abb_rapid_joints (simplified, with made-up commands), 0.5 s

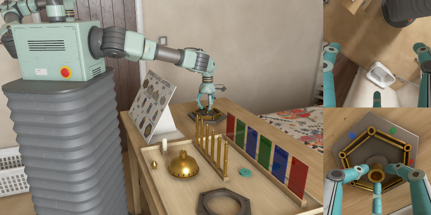R joints 59 56 -71 58 -127 90 11, 512 -535 840, 0 0 -100, -80 61 0, 39, tips 0 -27 146, 24 14 146, -24 14 147. L joints 117 43 -91 114 -106 120 -136, 410 189 1204, 0 0 -100, -98 -22 0, 142, tips 0 82 147, 71 -41 147, -71 -41 147. Torso joints 437. Base. Camera -883 -621 1371, 91 23 -35, 23 -97 -4
T_ROB_R: MoveAbsJ [59.2,56.3,-70.6,57.6,-126.8,89.6,10.6], v10, fine, tool0;
T_ROB_R: g_MoveTo 38.7;
T_ROB_R: Set_thumb [0.0,-27.0,146.2];
T_ROB_R: Set_index [23.8,14.0,146.2];
T_ROB_R: Set_middle [-23.9,13.6,147.0];
T_ROB_L: MoveAbsJ [117.1,42.9,-91.2,114.0,-105.9,120.4,-136.1], v10, fine, tool0;
T_ROB_L: g_MoveTo 142.1;
T_ROB_L: Set_thumb [0.0,82.0,146.6];
T_ROB_L: Set_index [71.1,-41.0,146.5];
T_ROB_L: Set_middle [-71.1,-41.0,146.5];
Set_torso [437.2];
Set_base [0.0,0.0,0.0];

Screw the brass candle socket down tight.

T_ROB_R: MoveAbsJ [62.3,56.6,-76.9,57.3,-122.6,87.3,-60.2], v60, fine, tool0;
T_ROB_R: g_MoveTo 38.5;
T_ROB_R: Set_thumb [0.0,-26.2,146.2];
T_ROB_R: Set_index [23.3,13.9,146.1];
T_ROB_R: Set_middle [-24.0,13.7,146.9];
